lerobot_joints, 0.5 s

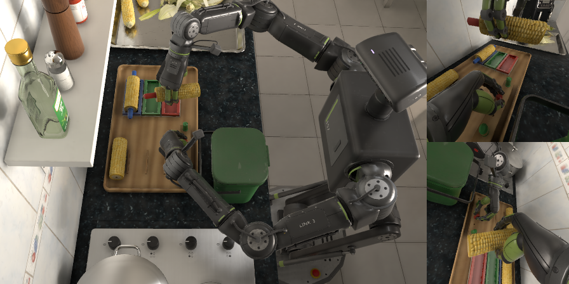R joints 99 33 -80 71 103 -83 -28, 565 -150 206, -4 -19 -98, 38 90 -19, 39, tips 0 26 122, 25 75 125, 11 84 126, -10 43 56, -22 42 51. L joints 74 22 -75 71 107 -54 6, 537 -49 69, -42 -44 -80, -72 69 0, 8, tips 15 -36 124, 24 -58 125, 6 -61 125, -10 -40 64, -21 -39 57. Torso joints 435. Base. Camera 520 642 1227, -6 -51 -86, -100 -1 7
{"right_j1.pos": 99.4, "right_j2.pos": 32.8, "right_j3.pos": -79.5, "right_j4.pos": 71.0, "right_j5.pos": 102.9, "right_j6.pos": -83.2, "right_j7.pos": -27.9, "right_grip.pos": 40, "right_thumb_x.pos": 0.0, "right_thumb_y.pos": 25.6, "right_thumb_z.pos": 121.7, "right_index_x.pos": 24.5, "right_index_y.pos": 74.6, "right_index_z.pos": 125.2, "right_middle_x.pos": 10.7, "right_middle_y.pos": 83.8, "right_middle_z.pos": 126.1, "right_ring_x.pos": -10.0, "right_ring_y.pos": 43.3, "right_ring_z.pos": 55.8, "right_little_x.pos": -21.8, "right_little_y.pos": 41.6, "right_little_z.pos": 51.3, "left_j1.pos": 74.3, "left_j2.pos": 21.6, "left_j3.pos": -75.2, "left_j4.pos": 70.8, "left_j5.pos": 106.9, "left_j6.pos": -53.7, "left_j7.pos": 5.6, "left_grip.pos": 9, "left_thumb_x.pos": 15.5, "left_thumb_y.pos": -35.8, "left_thumb_z.pos": 124.4, "left_index_x.pos": 23.8, "left_index_y.pos": -57.5, "left_index_z.pos": 125.4, "left_middle_x.pos": 6.0, "left_middle_y.pos": -60.6, "left_middle_z.pos": 125.5, "left_ring_x.pos": -10.0, "left_ring_y.pos": -40.3, "left_ring_z.pos": 63.6, "left_little_x.pos": -21.3, "left_little_y.pos": -39.4, "left_little_z.pos": 57.4, "t1.pos": 434.7, "forward.pos": 0.0, "left.pos": 0.0, "turn_left.pos": 0.0}

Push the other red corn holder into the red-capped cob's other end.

{"right_j1.pos": 98.3, "right_j2.pos": 32.9, "right_j3.pos": -80.9, "right_j4.pos": 67.8, "right_j5.pos": 105.9, "right_j6.pos": -80.3, "right_j7.pos": -10.6, "right_grip.pos": 25, "right_thumb_x.pos": 9.0, "right_thumb_y.pos": 53.6, "right_thumb_z.pos": 112.7, "right_index_x.pos": 23.0, "right_index_y.pos": 63.1, "right_index_z.pos": 123.1, "right_middle_x.pos": 7.8, "right_middle_y.pos": 64.6, "right_middle_z.pos": 122.0, "right_ring_x.pos": -10.1, "right_ring_y.pos": 43.5, "right_ring_z.pos": 55.5, "right_little_x.pos": -21.2, "right_little_y.pos": 40.7, "right_little_z.pos": 52.1, "left_j1.pos": 76.1, "left_j2.pos": 22.8, "left_j3.pos": -71.7, "left_j4.pos": 70.7, "left_j5.pos": 111.5, "left_j6.pos": -56.1, "left_j7.pos": 6.5, "left_grip.pos": 0, "left_thumb_x.pos": 17.1, "left_thumb_y.pos": -55.3, "left_thumb_z.pos": 117.6, "left_index_x.pos": 21.6, "left_index_y.pos": -48.6, "left_index_z.pos": 121.4, "left_middle_x.pos": 5.9, "left_middle_y.pos": -48.7, "left_middle_z.pos": 120.6, "left_ring_x.pos": -9.9, "left_ring_y.pos": -40.2, "left_ring_z.pos": 59.5, "left_little_x.pos": -20.7, "left_little_y.pos": -39.6, "left_little_z.pos": 53.8, "t1.pos": 433.8, "forward.pos": 0.0, "left.pos": 0.1, "turn_left.pos": 0.0}
